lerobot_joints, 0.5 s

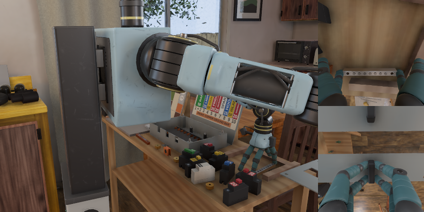R joints 75 47 -91 76 -97 76 -69, 541 -294 72, -1 0 -100, 16 -99 0, 7, tips 19 -11 130, 19 13 131, -19 13 130, -19 -11 130. L joints 75 0 -108 53 -92 67 72, 517 -9 11, 0 0 -100, 96 28 0, 112, tips 19 92 115, 19 -92 115, -19 -73 128, -19 68 130. Torso joints 746. Base. Camera -160 -743 497, 35 90 -26, 93 -36 -2
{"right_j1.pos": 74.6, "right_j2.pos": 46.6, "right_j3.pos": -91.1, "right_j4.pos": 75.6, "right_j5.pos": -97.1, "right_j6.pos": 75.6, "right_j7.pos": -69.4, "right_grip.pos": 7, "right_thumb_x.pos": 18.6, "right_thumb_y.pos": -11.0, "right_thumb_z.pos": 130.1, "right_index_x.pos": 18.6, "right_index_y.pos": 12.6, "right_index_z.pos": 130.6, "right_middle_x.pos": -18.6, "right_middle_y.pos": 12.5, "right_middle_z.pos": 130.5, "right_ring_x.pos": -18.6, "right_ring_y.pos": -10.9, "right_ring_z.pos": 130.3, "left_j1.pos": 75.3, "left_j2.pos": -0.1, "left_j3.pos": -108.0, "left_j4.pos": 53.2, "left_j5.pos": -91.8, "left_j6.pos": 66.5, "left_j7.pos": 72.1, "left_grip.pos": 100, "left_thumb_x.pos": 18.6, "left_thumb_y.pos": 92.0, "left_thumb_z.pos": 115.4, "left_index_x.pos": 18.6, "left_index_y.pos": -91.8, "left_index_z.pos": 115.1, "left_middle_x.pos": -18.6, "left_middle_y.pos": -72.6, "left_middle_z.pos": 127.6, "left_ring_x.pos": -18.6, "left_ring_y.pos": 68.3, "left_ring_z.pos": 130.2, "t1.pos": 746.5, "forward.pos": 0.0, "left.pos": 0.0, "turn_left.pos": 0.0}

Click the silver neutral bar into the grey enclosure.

{"right_j1.pos": 74.4, "right_j2.pos": 43.5, "right_j3.pos": -91.6, "right_j4.pos": 81.2, "right_j5.pos": -99.8, "right_j6.pos": 75.4, "right_j7.pos": -60.3, "right_grip.pos": 0, "right_thumb_x.pos": 18.6, "right_thumb_y.pos": 17.1, "right_thumb_z.pos": 113.1, "right_index_x.pos": 18.6, "right_index_y.pos": -30.3, "right_index_z.pos": 94.7, "right_middle_x.pos": -18.6, "right_middle_y.pos": -30.4, "right_middle_z.pos": 95.5, "right_ring_x.pos": -18.6, "right_ring_y.pos": 29.8, "right_ring_z.pos": 97.5, "left_j1.pos": 82.6, "left_j2.pos": 6.4, "left_j3.pos": -105.8, "left_j4.pos": 65.5, "left_j5.pos": -90.2, "left_j6.pos": 71.5, "left_j7.pos": 80.3, "left_grip.pos": 100, "left_thumb_x.pos": 18.6, "left_thumb_y.pos": 92.1, "left_thumb_z.pos": 115.2, "left_index_x.pos": 18.6, "left_index_y.pos": -92.1, "left_index_z.pos": 114.9, "left_middle_x.pos": -18.6, "left_middle_y.pos": -60.0, "left_middle_z.pos": 132.4, "left_ring_x.pos": -18.6, "left_ring_y.pos": 53.0, "left_ring_z.pos": 135.3, "t1.pos": 746.6, "forward.pos": 0.0, "left.pos": -0.1, "turn_left.pos": 0.0}
